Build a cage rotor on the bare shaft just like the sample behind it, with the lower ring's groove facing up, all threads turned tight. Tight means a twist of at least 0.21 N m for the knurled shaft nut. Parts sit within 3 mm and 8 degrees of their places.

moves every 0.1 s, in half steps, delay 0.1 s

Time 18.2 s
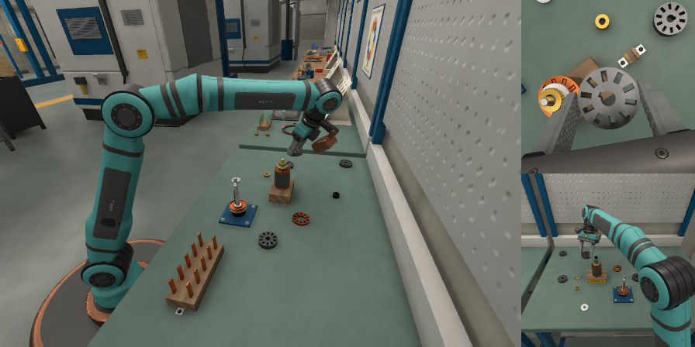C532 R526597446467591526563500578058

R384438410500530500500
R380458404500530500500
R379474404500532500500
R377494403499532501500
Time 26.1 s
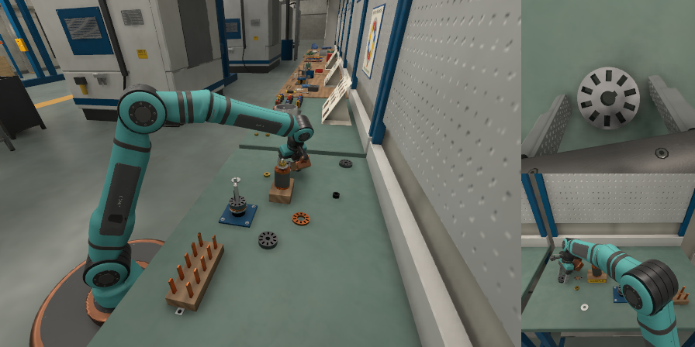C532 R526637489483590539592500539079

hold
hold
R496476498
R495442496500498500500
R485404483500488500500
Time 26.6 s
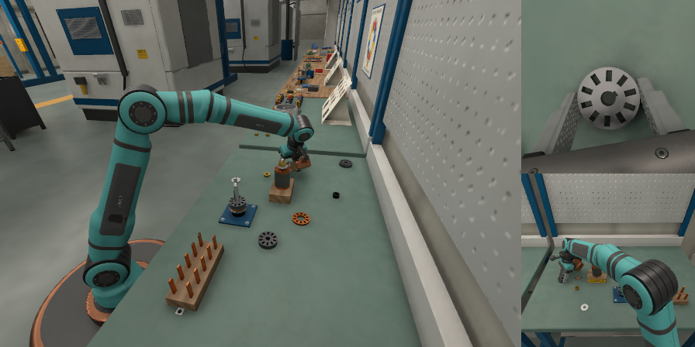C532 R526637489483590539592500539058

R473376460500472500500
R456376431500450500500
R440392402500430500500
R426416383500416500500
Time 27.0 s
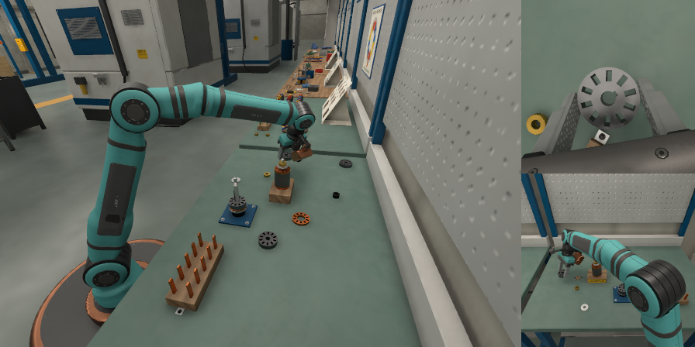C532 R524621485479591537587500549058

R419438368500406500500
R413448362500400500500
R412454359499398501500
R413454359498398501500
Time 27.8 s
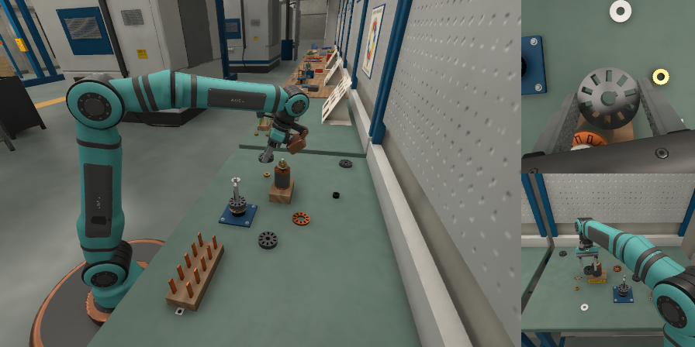C532 R499604444458591502505499600058

R414456358498398500500
R415456360498398500500
R416456359497400501500
R426470376499412502500
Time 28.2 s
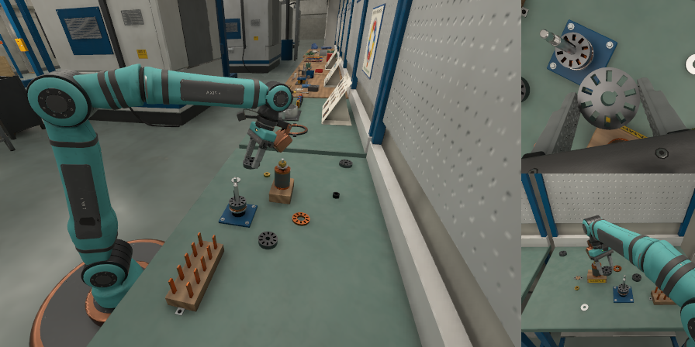C532 R486598423463591480452500588058

R443492404499432502500
R464510439499456501500
R481512469499476501500
hold
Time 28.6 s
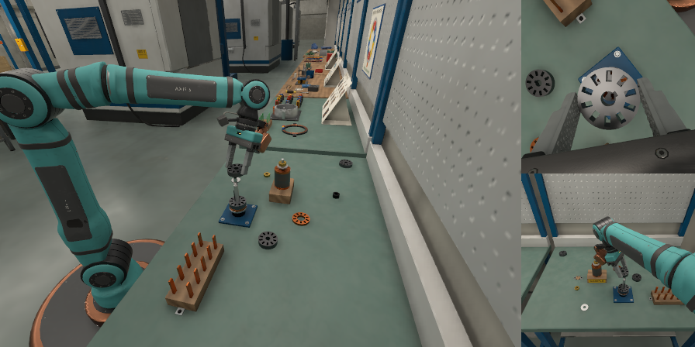C532 R477595406474591467421500562058

hold
hold
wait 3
R497498500
hold
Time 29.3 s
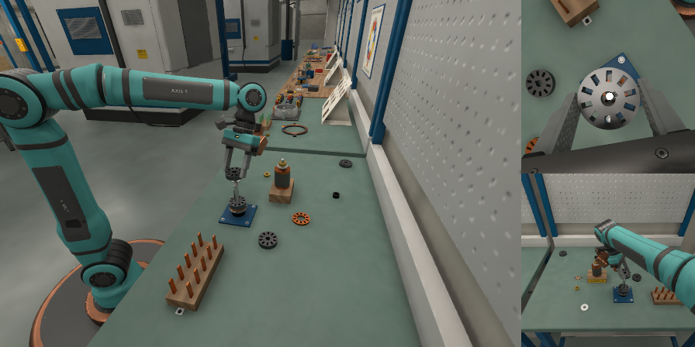C532 R476596405475590466419500558058

hold
R496510498
R496524498
R496536498
R497542500
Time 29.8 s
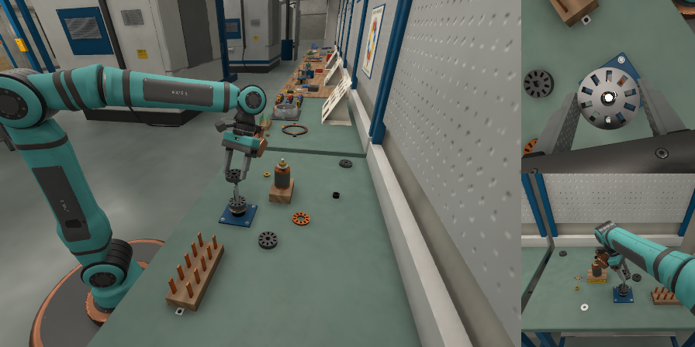C532 R475599405475590466419500558058

R497548500
R497554500
R497562500
R497570500
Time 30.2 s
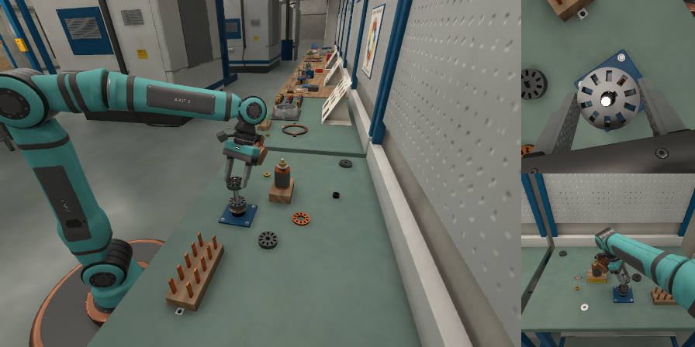C532 R476606404475590465419500558059

R496570501
R496562501
R496546501
R496532501
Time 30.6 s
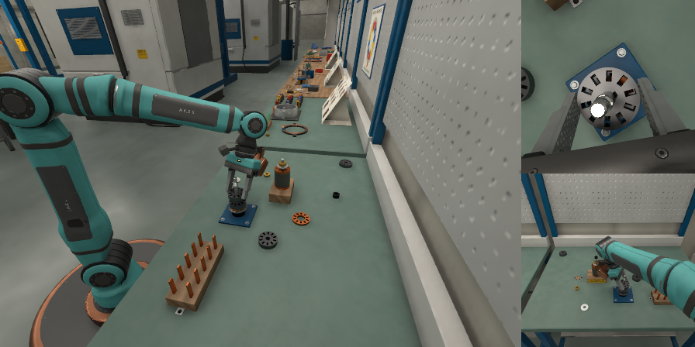C532 R476618404475590465419500558058

R496518501
hold
hold
hold
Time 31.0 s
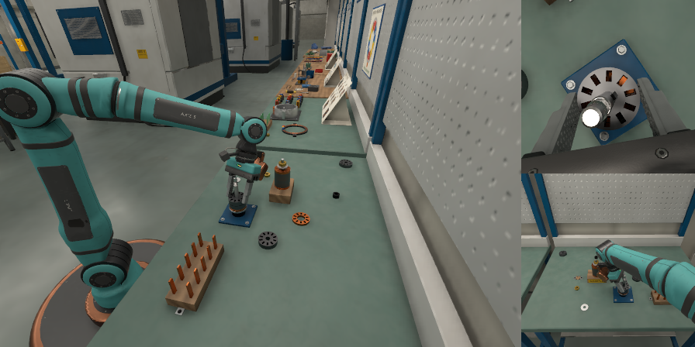C532 R476621405475590465419500558058

hold
R497496500500500500500
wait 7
R497496500500500500521
R497498500
hold
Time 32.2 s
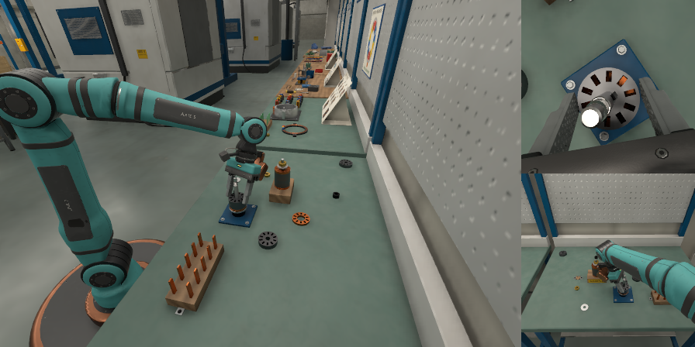C532 R476621405475590465418500558073

hold
R499498498
R493480490
R483452480
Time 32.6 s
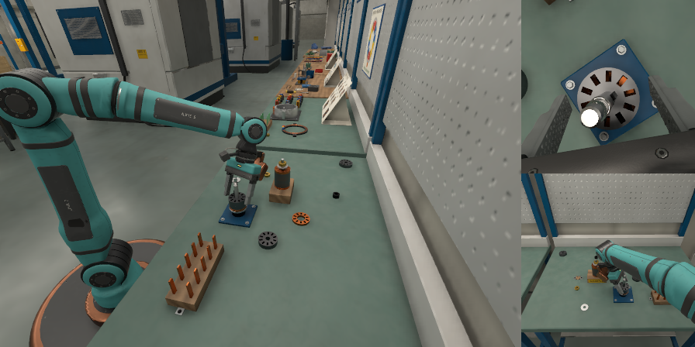C532 R476621405475590465418500558079

R484422457
R494402436
R523412418
R556440406500498500500
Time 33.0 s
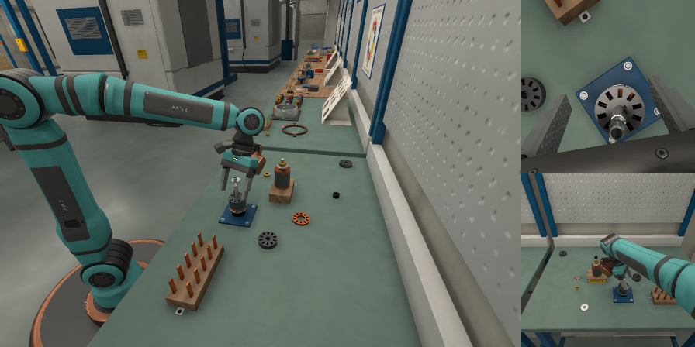C532 R474610398475591465418500558079

R584476404
R601508404500496500500
R601536414
R593560423499496498500
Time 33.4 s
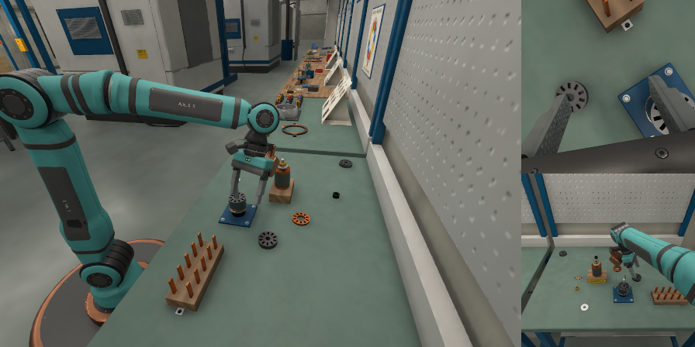C532 R487606384475591466418499557079

R577582439
R556598454
R534600472
R517592486
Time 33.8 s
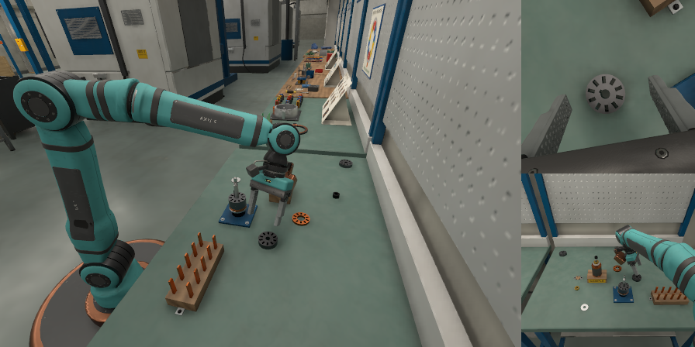C532 R499619374476591465417500556079

R505566494
R501538497
R499516498
hold
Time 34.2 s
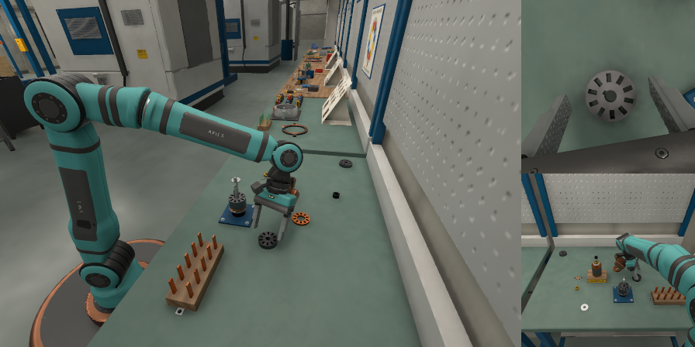C532 R500629373476591465417500556079

hold
hold
R497514499
R496528501
R496540501
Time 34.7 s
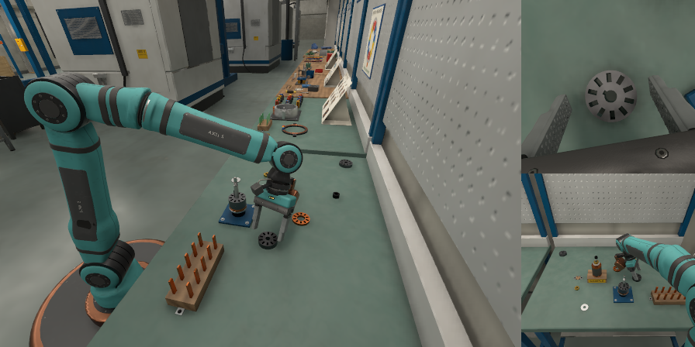C532 R500630373477591465417500556079

R497540499
R497526499
hold
hold
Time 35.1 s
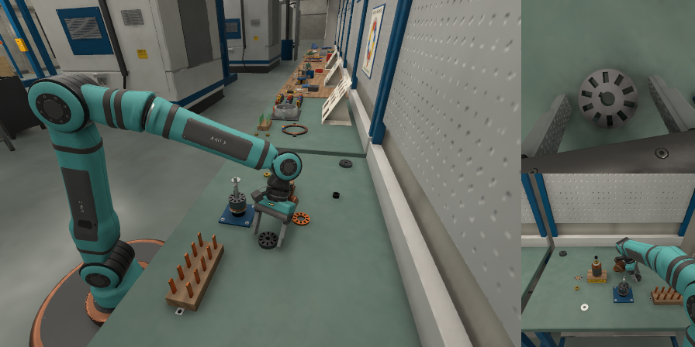C532 R500636373476591465417500556079

hold
hold
R499498498500500500471
hold
hold
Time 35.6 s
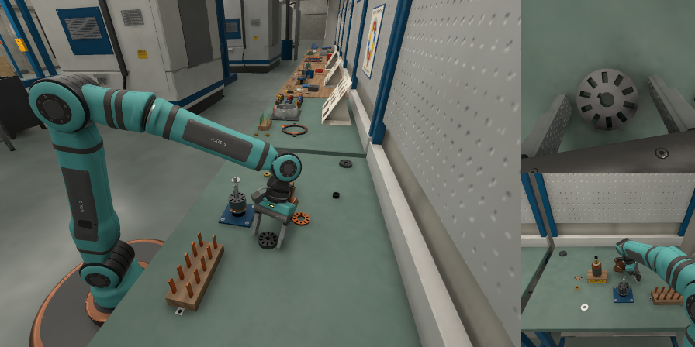C532 R500637373477591465417500556069

hold
R497480502500504500500
R492450506500514500500
R482412517500532500500
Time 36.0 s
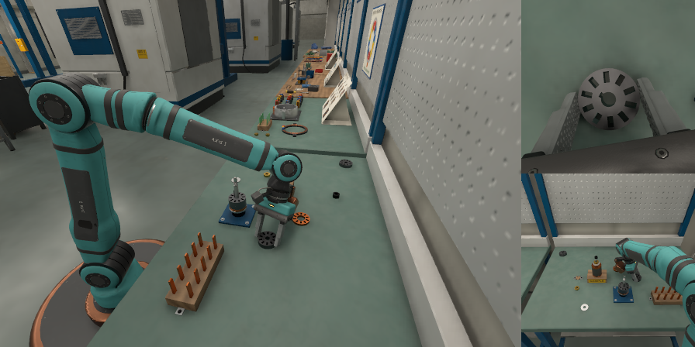C532 R500636373476591465418500557058

R470382531500556500500
R463366543500576500500
R459364553500592500500
R457370556500598500500
